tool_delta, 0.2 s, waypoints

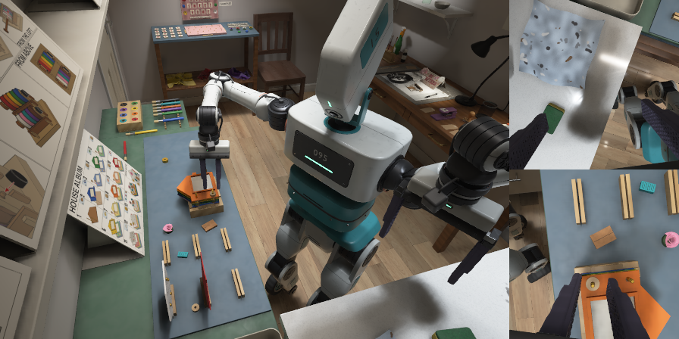R -130 771 803, 0 98 -17, -100 0 -4, 35. L 330 509 355, 0 100 0, -69 0 72, 128. Base. Camera 912, 2 65 76, 100 -3 0

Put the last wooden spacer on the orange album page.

R496500499500500501500 L503503500500500501500
